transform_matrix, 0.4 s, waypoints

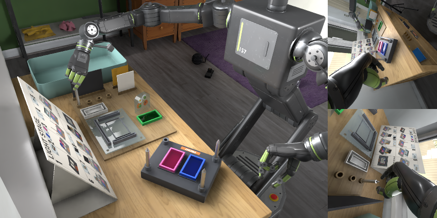R 641 -417 899, 43 -20 -88, 42 91 0, 14, tips 15 26 124, 15 68 126, 7 43 74, -10 40 66, -22 39 60. L 419 361 934, 51 4 -86, -9 100 0, 12, tips 15 -28 124, 15 -65 125, 6 -43 74, -10 -40 66, -21 -39 60. Base. Camera 948 610 1567, -47 -64 -62, -81 59 1
right matrix: -0.799 0.421 0.428 0.641 0.373 0.907 -0.196 -0.417 -0.471 0.003 -0.882 0.899; gripper: 0.014; thumb: 0.015 0.026 0.124; index: 0.015 0.068 0.126; middle: 0.007 0.043 0.074; ring: -0.010 0.040 0.066; little: -0.022 0.039 0.060
left matrix: -0.857 -0.091 0.507 0.419 -0.081 0.996 0.043 0.361 -0.509 -0.004 -0.861 0.934; gripper: 0.012; thumb: 0.015 -0.028 0.124; index: 0.015 -0.065 0.125; middle: 0.006 -0.043 0.074; ring: -0.010 -0.040 0.066; little: -0.021 -0.039 0.060
base: 0.000 0.000 0.000

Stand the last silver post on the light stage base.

right matrix: -0.799 0.421 0.429 0.641 0.373 0.907 -0.196 -0.416 -0.471 0.003 -0.882 0.899; gripper: 0.013; index: 0.015 0.067 0.125; little: -0.021 0.039 0.060
left matrix: -0.856 -0.091 0.508 0.418 -0.081 0.996 0.042 0.361 -0.510 -0.005 -0.860 0.934; thumb: 0.015 -0.027 0.125; index: 0.015 -0.066 0.125
